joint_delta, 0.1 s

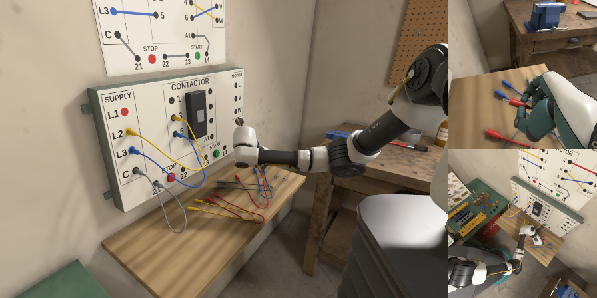R joints 5 39 85 -2 -109 158, 321 -616 89, 26 -45 -85, -91 -40 -7, 1, tips 18 35 106, 19 56 108, 7 45 63, -10 42 56, -22 42 51. Torso joints 448. Base. Camera 349 273 549, 10 -91 -41, -99 -10 -2

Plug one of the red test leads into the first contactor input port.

R462529627559495501499t502514492i503484490m500499501r500500500l500500500 B500500500
